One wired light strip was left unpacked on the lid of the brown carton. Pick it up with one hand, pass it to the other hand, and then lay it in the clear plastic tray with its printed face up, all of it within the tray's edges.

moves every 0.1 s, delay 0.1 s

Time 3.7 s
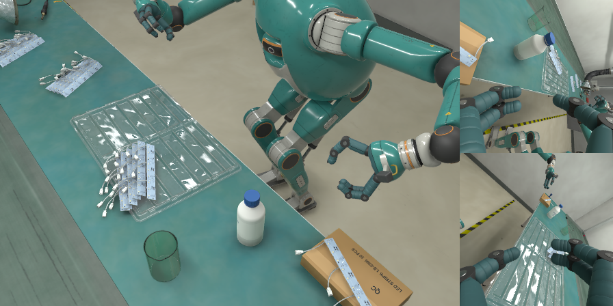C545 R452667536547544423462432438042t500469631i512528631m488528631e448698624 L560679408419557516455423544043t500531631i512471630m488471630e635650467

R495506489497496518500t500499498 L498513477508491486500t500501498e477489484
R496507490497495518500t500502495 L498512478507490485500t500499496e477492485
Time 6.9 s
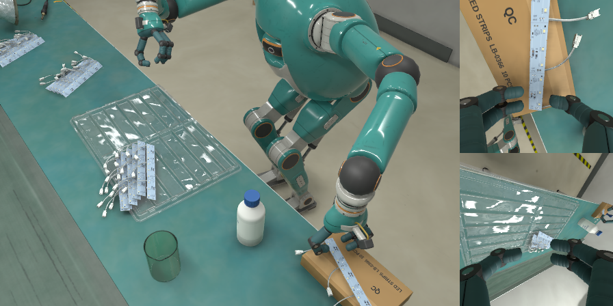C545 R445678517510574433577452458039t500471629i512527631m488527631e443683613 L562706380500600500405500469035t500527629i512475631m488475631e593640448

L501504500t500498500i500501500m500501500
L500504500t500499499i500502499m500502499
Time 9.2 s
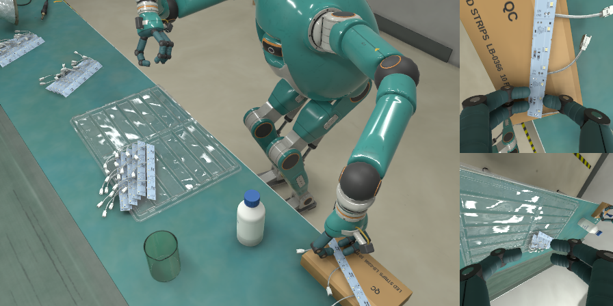C545 R445678517510574433577452458039t500471629i512527631m488527631e443683613 L563709380500600500405500468017t500517629i512484631m488483631e593640447

Lt500499498i500502498m500502498
Lt500497498m500503498
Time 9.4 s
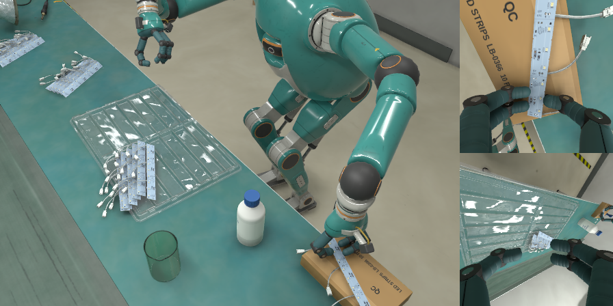C545 R445678517510574433577452458039t500471629i512527631m488527631e443683613 L563709380500600500405500468018t500518629i512484631m488483631e593640447

hold
Li500502499m500502499
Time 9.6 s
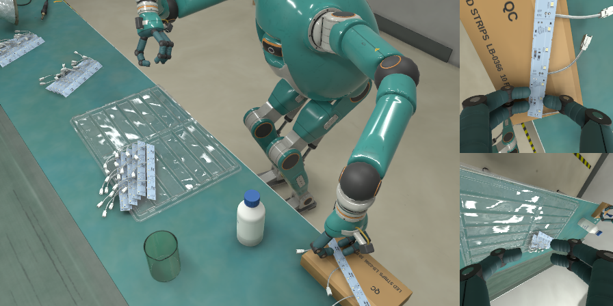C545 R445678517510574433577452458039t500471629i512527631m488527631e443683613 L563709380500600500405500468017t500518628i512484630m488483630e593640447

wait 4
L500496500
L500492500
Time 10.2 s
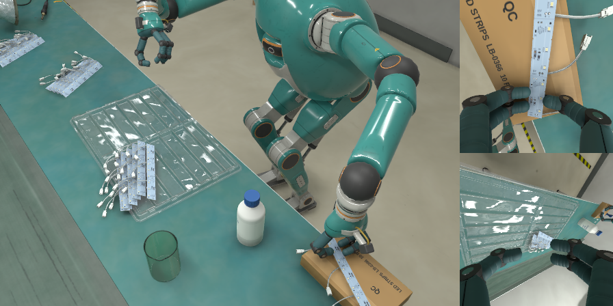C545 R445678517510574433577452458039t500471629i512527631m488527631e443683613 L563709380500600500405500468017t500518628i512484630m488483630e593640447

L500489500
L500489500m500502499
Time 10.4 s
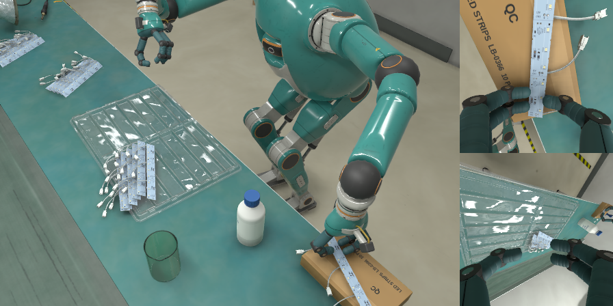C545 R445678517510574433577452458039t500471629i512527631m488527631e443683613 L563708380500600500405500468016t500517628i512484630m488484630e593640448

hold
L500498500
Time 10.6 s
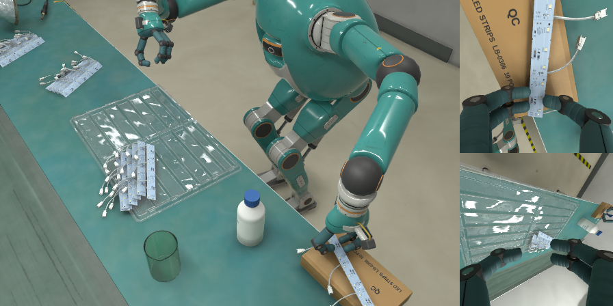C545 R445678517510574433577452458039t500471629i512527631m488527631e443683613 L563705380500600500405500468016t500517628i512484630m488484630e593640448

hold
hold
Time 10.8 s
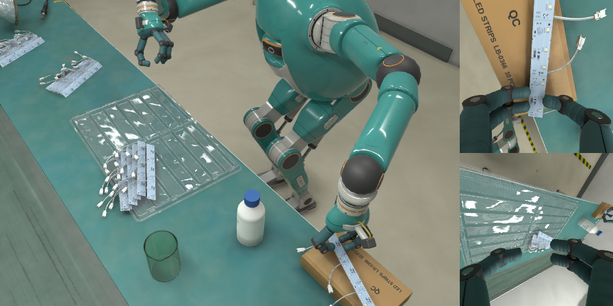C545 R445678517510574433577452458039t500471629i512527631m488527631e443683613 L563705380500600500405500468016t500517628i512484630m488484630e594640448

R500501499500499502500t500504500i500497500m500497500 L501493500
R500501498501497505500t500504499i500497499m500497499 L501485501
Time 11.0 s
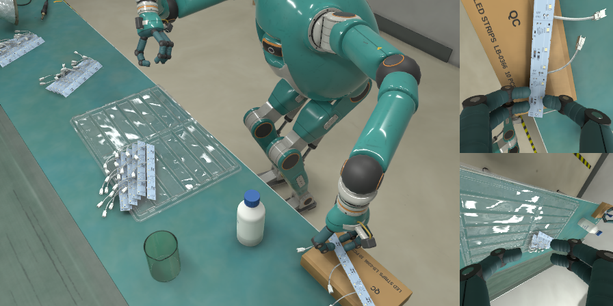C545 R445679517510574433577452458039t500471629i512527631m488527631e443683613 L563705380500600500405500468016t500517628i512484630m488484630e594640448

R500501496501495508500t500503500i500497500m500497500 L502476504
R500502495501494510500t500503499i500497499m500497499 L502469508500501500500
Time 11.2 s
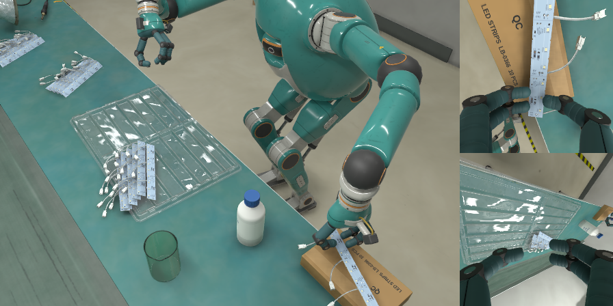C545 R445679516509575434579455460035t500473629i512526630m488526630e443683612 L563702380500600500405500468016t500517628i512484630m488484630e594639448

R501502495502493510500t500500501i500499501m500499501 L500465515498506502500
R501502495502493510500t500502499i500497499m500497499 L498465519496512503500
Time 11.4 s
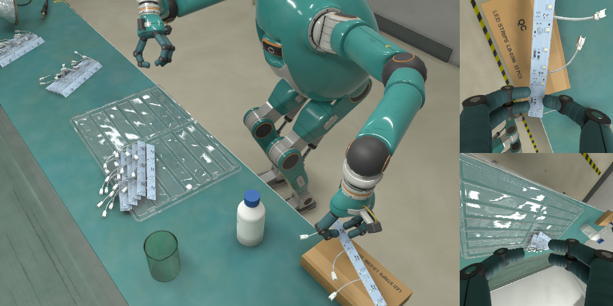C545 R445679515506576435586463464031t500475629i512524630m488524630e443682611 L563693383499600500405499470016t500517628i512484630m488484630e597639448

R501502495502493510500t500499501i500501501m500501501 L497472519495516503500
R501502495502493510500i500501500m500501500 L495480517494517503500
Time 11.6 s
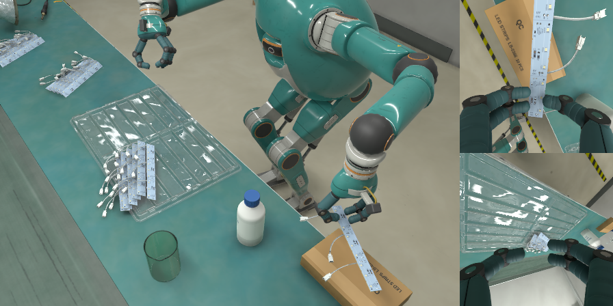C545 R445680514503577437590470468030t500476629i512523630m488523630e443680610 L562686387496600496402496480016t500517628i512484630m488484630e604640450

R500502495502493510500 L494485516494517503500
R501502495502492510500 L492486517495518503500
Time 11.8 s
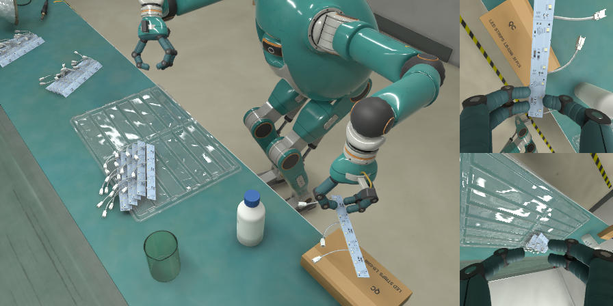C545 R445680513501579438594478473032t500475630i512524630m488524630e442679609 L561682391493599492400493493016t500517628i512484630m488484630e609642451

R501502495502492510500 L490488519495518502500
R501502495503493510500 L489489519495518502500
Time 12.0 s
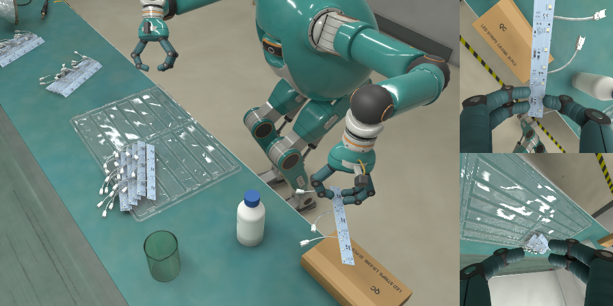C545 R446681512499580440597485478032t500475630i512524630m488524630e442678608 L559679394490599489401491508016t500517628i512484630m488484630e612643453

R501502496503493510500 L487490520494517501500
R501502496503492510500 L486492521494517501500
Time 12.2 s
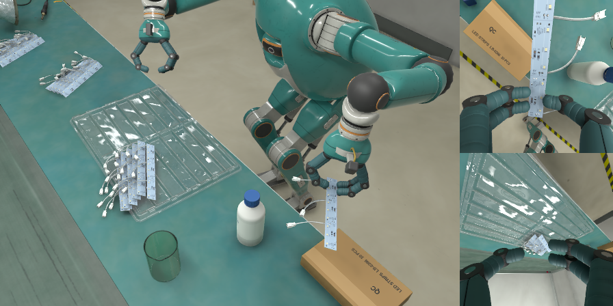C545 R446681511496581441598493483033t500475630i512524630m488524630e442676607 L557677398487598486403490521016t500517628i512484630m488484630e615644454

R501503496503492509500 L484493522493517501500
R501502495503492509500 L483495523493517501500
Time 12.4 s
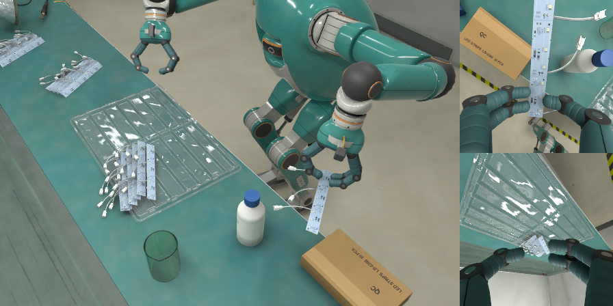C545 R446682510493582443599501490033t500475630i512524630m488524630e442675606 L553675403484597483406491534016t500517628i512484630m488484630e617645454

R502501495503492509500 L481496524493518501500
R502501496503492509500 L480497524493517501500
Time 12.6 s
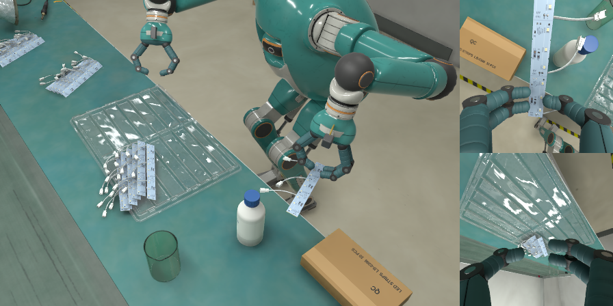C545 R446682509491583444600508496033t500475630i512524630m488524630e442673605 L549674408482596480412493547016t500517628i512484630m488484630e618646455

R501502497503492509500 L478499525493517500500
R501502496504492509500 L477500525493517499500
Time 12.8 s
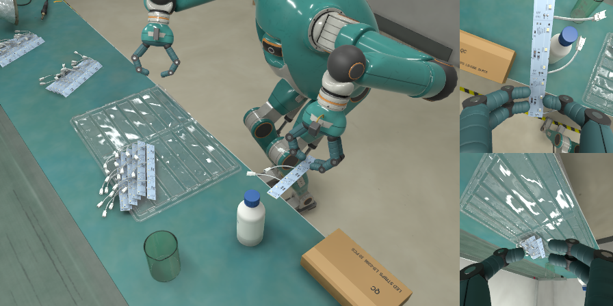C545 R446682508489583446599515502033t500475630i512524630m488524630e442672603 L544674413478595477419496558016t500517628i512484630m488484630e619647455

R501502496504492509500 L476502525492517499500
R501502496504492509500 L475503525492517500500
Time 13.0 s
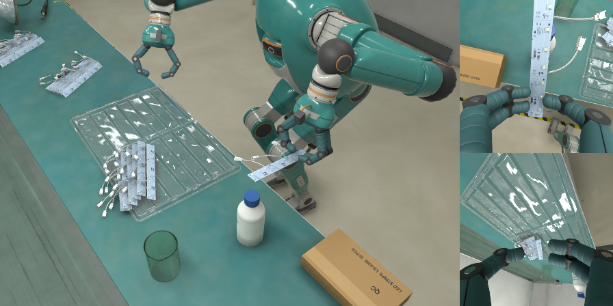C545 R447683507486584448597521509033t500475630i512524630m488524630e443670602 L539674419476594474427500568016t500517628i512484630m488484630e618648455

R502502497504492509500 L475505526492516500500e494495498
R502502496504492508500 L474506526491516499500e492494497
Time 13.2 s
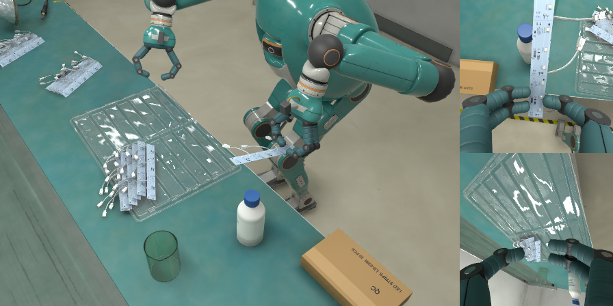C545 R447683507484584449596526514033t500475630i512524630m488524630e443669601 L535674423474592472434504575016t500517628i512484630m488484630e617648454

R502502496504491508500 L473507527491516498500e489492496
R502502496504491508500 L472508527491516498500
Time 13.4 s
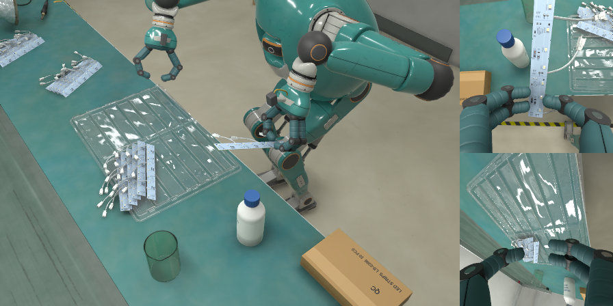C545 R447684506482585451592533522033t500475630i512524630m488524630e443668600 L527676430470590468446512584016t500517628i512484630m488484630e616646454

R502501497504492508500 L471510526491516498500
R501501497504492508500 L470511526492516497500
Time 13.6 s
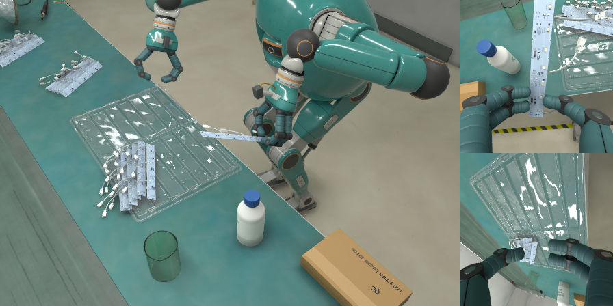C545 R448684505480586452588537530033t500475630i512524630m488524630e443666599 L521678435468588466457519588016t500517628i512484630m488484630e613644453

R501502497505491508500 L470512526493516495500
R502502497505491508500 L470512527493517494500
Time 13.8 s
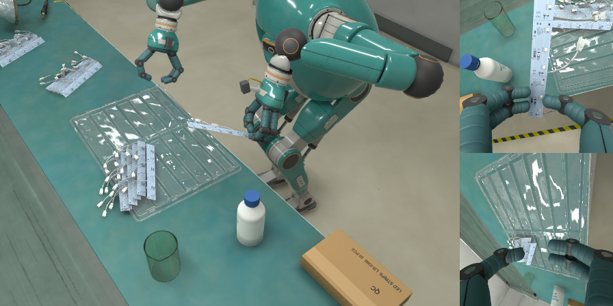C545 R448685504477586454583542537033t500475630i512524630m488524630e444665598 L514680441466587464468525591016t500517628i512484630m488484630e608642451

R502502497505491508500 L470513526494517494500
R502502497505491507500 L470513526494516494500
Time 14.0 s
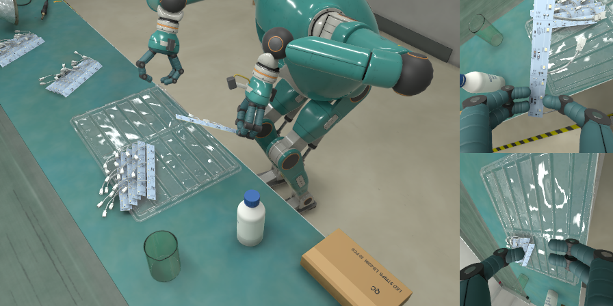C545 R448685504476586455579544542033t500475630i512524630m488524630e444664596 L509682445466587464479530593016t500517628i512484630m488484630e601639449

R502502497505492507500 L471513526494516494500
R502501497505492507500 L472513526494517494500
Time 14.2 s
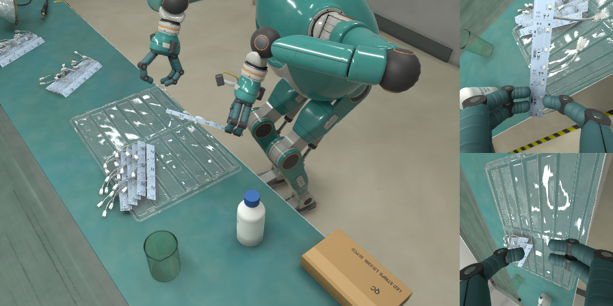C545 R448685503474586457573547549033t500475630i512524630m488524630e444662595 L502685451466587464492535593016t500517628i512484630m488484630e593636448

R501501497506491507500 L473513526494516494500
R501502497506491507500 L474513526494516493500
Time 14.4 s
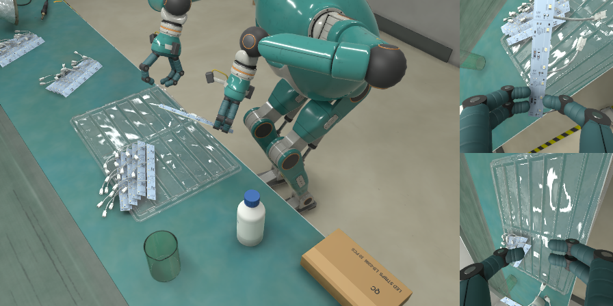C545 R449686502471587459566549557033t500475630i512524630m488524630e445661594 L495688458466587464509541591016t500517628i512484630m488484630e584634448

R502502498505491507500 L475511526494516493500e462494504
R502502498505491507500 L477510527494516494500e463498505
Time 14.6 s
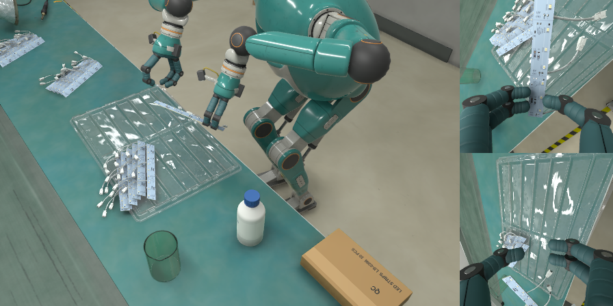C545 R449686502470587461561549562033t500475630i512524630m488524630e446659592 L490690462466587464518543588016t500517628i512484630m488484630e575631449

R502501498505492506500 L479509527495514495500e466496507
R501501498504494505500 L481508526496512496500
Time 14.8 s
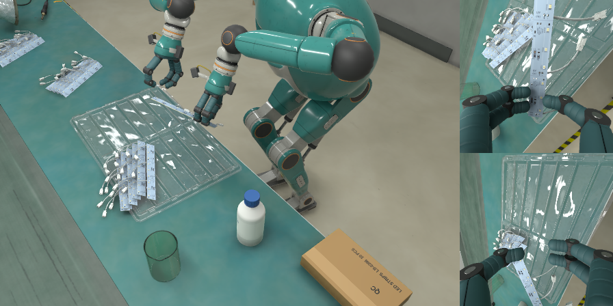C545 R449687501468587462552550569033t500475630i512524630m488524630e446658591 L484693469466587464534547582016t500517628i512484630m488484630e567631450

R501501499503495504500 L485505523497508497500
R500501499502496503500 L490503518498505498500
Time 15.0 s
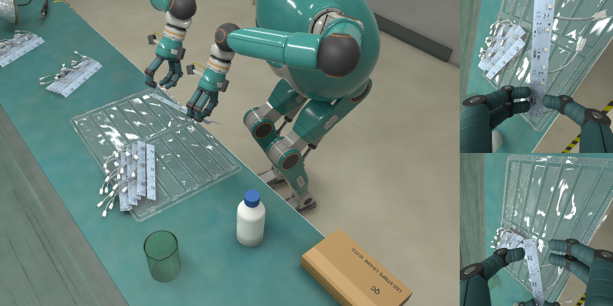C545 R450687501466587463547549573033t500475630i512524630m488524630e446657590 L480695475466587464542548577016t500517628i512484630m488484630e560629452

L495501509
L499501502500501500500
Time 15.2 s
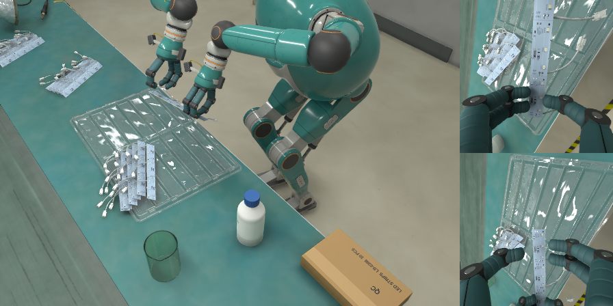C545 R450687501465587464544549575033t500475630i512524630m488524630e447657590 L478695478466587464545548575016t500517628i512484630m488484630e555628454

L500500500
hold
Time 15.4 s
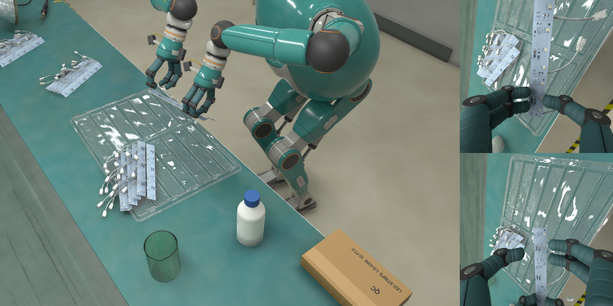C545 R450687501465587464544549575033t500475630i512524630m488524630e447657590 L478695478466587464545548575016t500517628i512484630m488484630e554628454

hold
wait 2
R498505502500501499500t500502499i500499500m500499500
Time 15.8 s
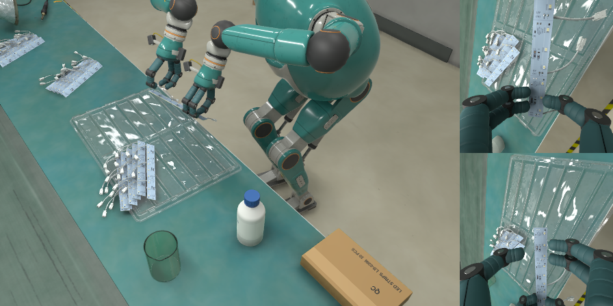C545 R450687501465586464545549575033t500475630i512524630m488524630e447657590 L478695478466587464545548575016t500517628i512484630m488484630e554628454

R496510504500502498500t500504498i500497499m500497499
R494513502t500502499i500499500m500499500
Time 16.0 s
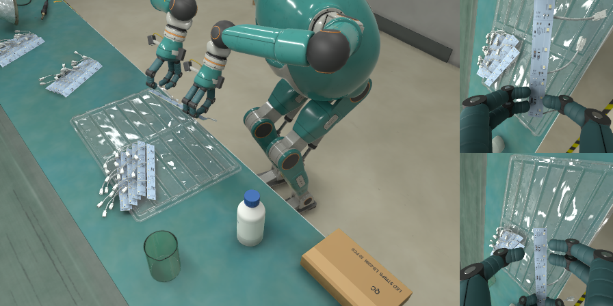C545 R449688501466587464545549575032t500475630i512524630m488524630e446657590 L478695478466587464545548575016t500517628i512484630m488484630e554628454

R495513498499501499500t500503499i500498499m500498499
R496510497t500499501i500500501m500500501
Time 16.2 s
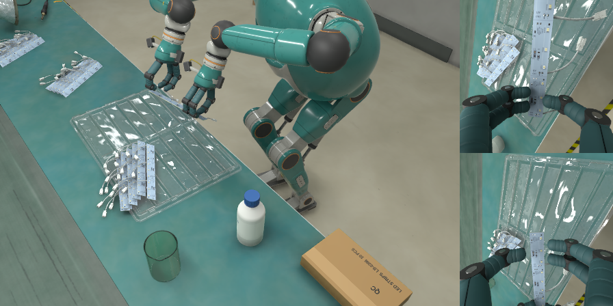C545 R448690502466587464547549574028t500477628i512523630m488523630e446659591 L478695478466587464545548575016t500517628i512484630m488484630e554628454

R498507498
R499503499
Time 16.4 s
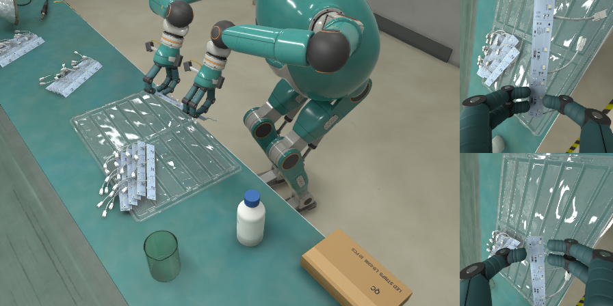C545 R447692501467587464547549573028t500478628i512523630m488523630e446661592 L478695478466587464545548575016t500517628i512484630m488484630e554628454

hold
hold
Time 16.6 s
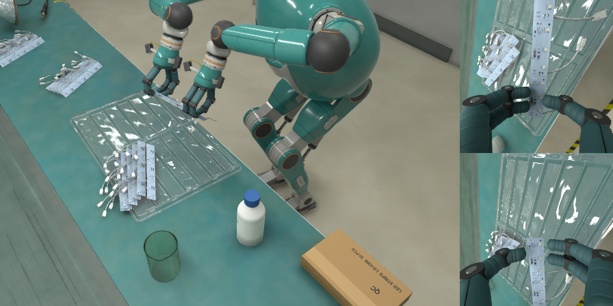C545 R447694501467587464547549573029t500477629i512523631m488523631e446661591 L478695478466587464545548575016t500517628i512484630m488484630e554628454

Rt500504500i500495500m500495500
Rt500508500i500492500m500492500
Rt500502499i500498499m500498499
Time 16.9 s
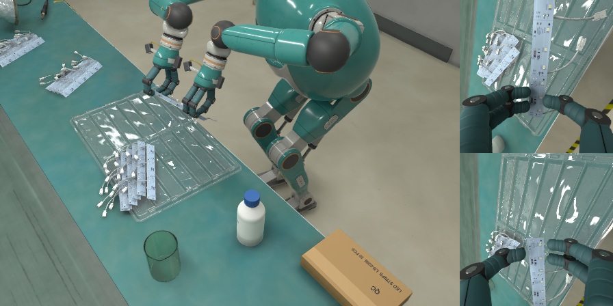C545 R447694501467587464547549573028t500477629i512522631m488522631e446661591 L478695478466587464545548575016t500517628i512484630m488484630e554628454

Rt500501500i500497500m500497500
Rt500498499i500499499m500499499
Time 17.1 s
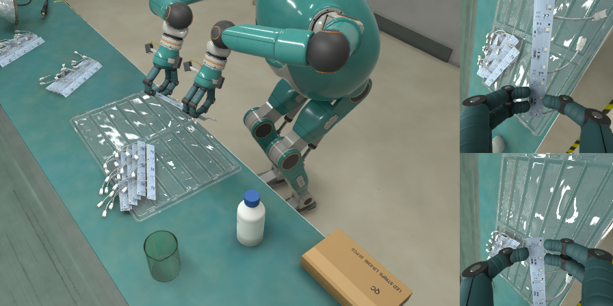C545 R447694501467587464547549573019t500481629i512518631m488518631e446661591 L478695478466587464545548575016t500517628i512484630m488484630e554628454

Rt500501499i500497499m500497499
Ri500497499m500497499
